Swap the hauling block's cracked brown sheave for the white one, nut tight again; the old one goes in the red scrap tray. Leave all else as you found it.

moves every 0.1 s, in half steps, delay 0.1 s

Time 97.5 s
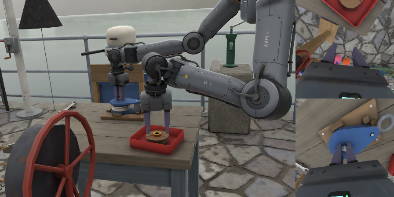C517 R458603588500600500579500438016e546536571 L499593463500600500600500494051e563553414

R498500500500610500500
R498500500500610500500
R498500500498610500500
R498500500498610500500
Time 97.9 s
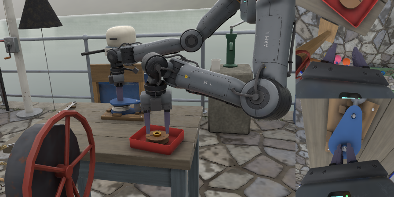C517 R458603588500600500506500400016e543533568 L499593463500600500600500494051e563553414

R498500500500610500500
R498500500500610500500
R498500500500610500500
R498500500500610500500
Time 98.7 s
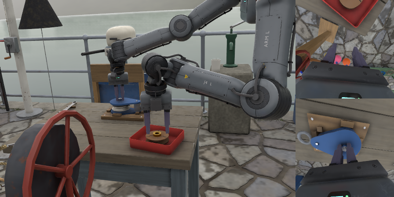C517 R458603587500600500400500504016e532519563 L499593463500600500600500494051e564553414

R500500500500610500500
R500500500500608500500
R500500500500608500500
R500500500500610500500
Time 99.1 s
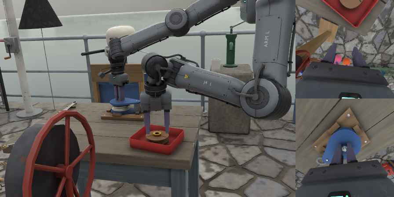C517 R458603588500600500436500577016e529513564 L499593463500600500600500494051e563553414

R500500500500610500500
R500500500500602500511
R500500500500562500500
R500500498500520500500
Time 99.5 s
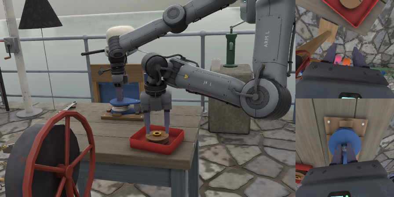C517 R458603588500600500513500599016e527510567 L499593463500600500600500494051e563553414

hold
R500500500500500500500
hold
R500500500500492500500
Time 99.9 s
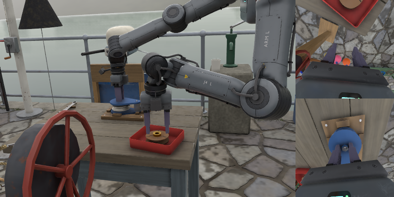C517 R458603587500600500522500598027e527509567 L499593463500600500600500494051e563553414

R500500500500454500500
R500500500500412500500
R500500500500394500500
R500500500500392500500
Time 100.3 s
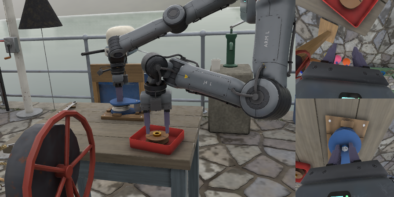C517 R458603588500600500487500599027e527510566 L499593463500600500600500494051e563553414

R500500500500390500500e511522490
R500500500500390500500
R500502498500390500500
R500500500500392500500
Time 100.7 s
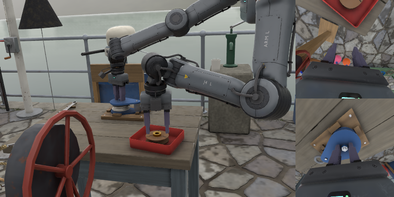C517 R458603587500600500418500557027e529514564 L499593463500600500600500494051e563553414

R500500502500392500500
R500500500500390500500
R500500500500390500500
R500502500500392500500
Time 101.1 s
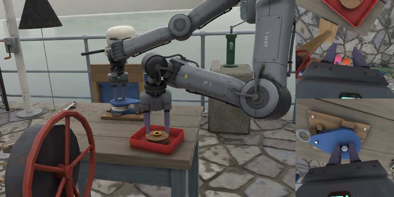C517 R458603587500600500403500477027e532520563 L499593463500600500600500494051e563553414

R500502502500392500500
R500500502500390500500
R500500500498390500500
R500500500500392500500
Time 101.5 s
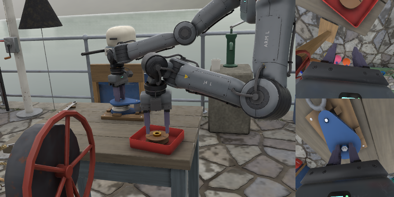C517 R458603587500600500452500412027e537526564 L499593463500600500600500494051e563553414

R500500500500392502500
R500500500500392500500
R500500500500392500500
R498500500498392500500
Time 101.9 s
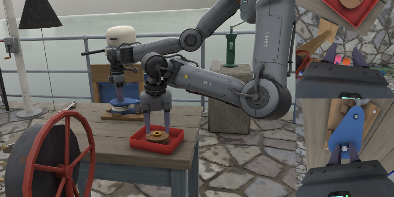C517 R458603587500600500534500406027e543533568 L499593463500600500600500494051e563553414

R500502500498392500500
R500500502500392502500
R500500500500392502500
R500500500500392500500
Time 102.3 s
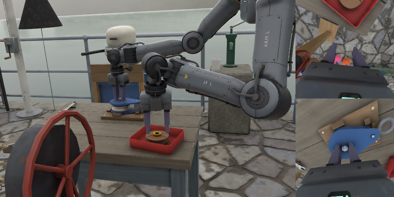C517 R458603587500600500592500462027e546536572 L499593463500600500600500494051e563553414

R500500500498392500500
R498500500498392500500
R500500500500392500500
R500498498500390500500e488486518
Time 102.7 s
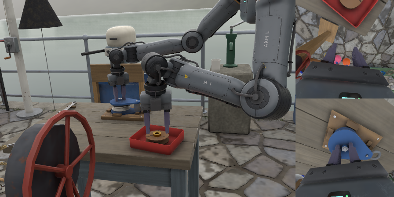C517 R458604588500600500590500543027e546534576 L499593463500600500600500494051e563553414

R500500500500390500500
R500500500498400500500
R500500500498440500500
R500500500500480500500
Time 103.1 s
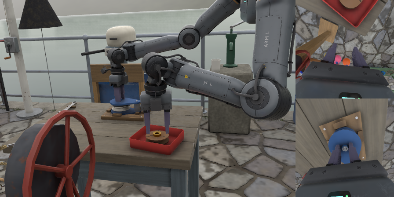C517 R458603587500600500530500595027e543530581 L499593463500600500600500494051e563553414

hold
R500500500500500500473
hold
hold
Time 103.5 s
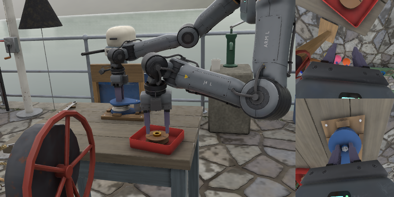C517 R458603587500600500521500598027e542529582 L499593463500600500600500494051e563553414

hold
hold
hold
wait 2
R500500500500548500500
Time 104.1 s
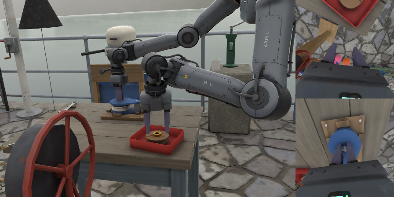C517 R458603588500600500521500598016e542529582 L499593463500600500600500494051e563553414

R500500500500594500500
R500500500500608500500
R500500500498610500500
R500500498498610500500
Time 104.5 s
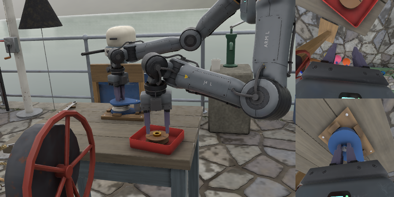C517 R458603588500600500577500564016e545533579 L499593463500600500600500494051e563553414

R500500498500610500500
R500500500500610500500
R500500500500610500500
R500500500500610500500
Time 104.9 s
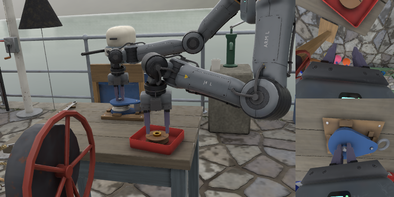C517 R458604588500600500599500486016e547536574 L499593463500600500600500494051e563553414

R500500498498612500500e490494475
R498500498498612500500
R498500498500610500500
R500500500500610500500
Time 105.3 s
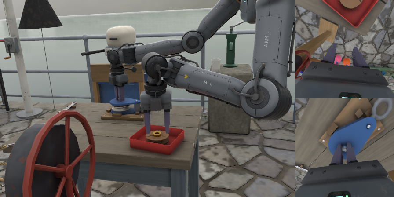C517 R458604588500600500556500417016e545535570 L499593463500600500600500494051e563553414

R500500500498610500500
R498500500500610500500
R498500498500610500500
R498500500498610500500
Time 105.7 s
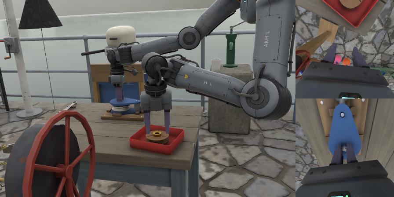C517 R458604588500600500476500403016e541530566 L499593463500600500600500494051e564553414

R498500500498610500500
R500500500500610500500
R500500500500610500500
R500500500500610500500
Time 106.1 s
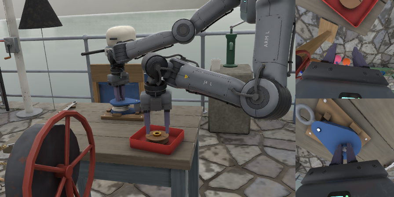C517 R458604588500600500412500453016e535523564 L499593463500600500600500494051e564553414

R500500500500610500500
R500500500500610500500
R500500500500610500500
R500500500500608500500
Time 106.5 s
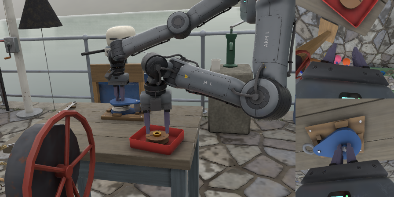C517 R458604588500600500406500535016e531517564 L499593463500600500600500494051e564553414

R500500500500608500500
R500500500500608500500
R500500500500610500500
R500500498500610500500
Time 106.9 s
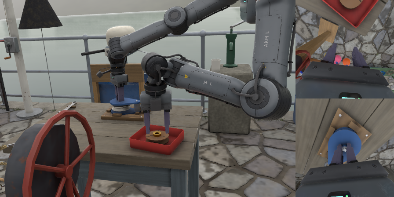C517 R458604588500600500463500593016e528512565 L499593463500600500600500494051e564553414

R500500498498602500511
R500500498498562500500
R500500500500522500500
hold
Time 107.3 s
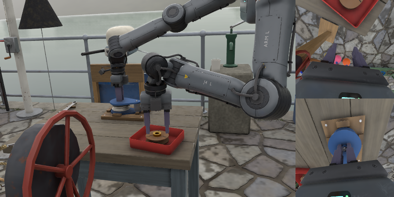C517 R458604588500600500521500598017e527509567 L499593464500600500600500494051e563553414

hold
R500498500
R500498500500492500500
R500500500500452500500
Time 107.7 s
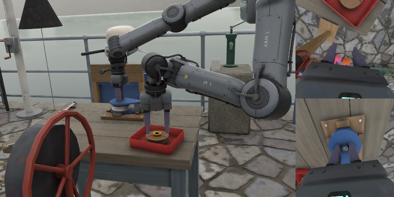C517 R458604587500600500521500598027e527509567 L499593463500600500600500494051e563553414

R500500500500412500500
R500500500500394500500
R500500500500392500500
R500502500500390500500e511522490
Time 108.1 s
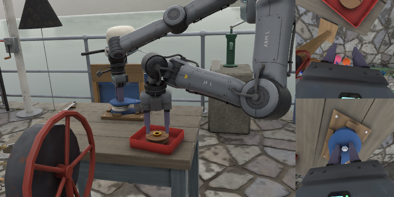C517 R458604588500600500457500590027e527511566 L499593463500600500600500494051e563553414

R500502498500390500500
R500500498500390500500
R498498500500392500500
R500500502500392500500
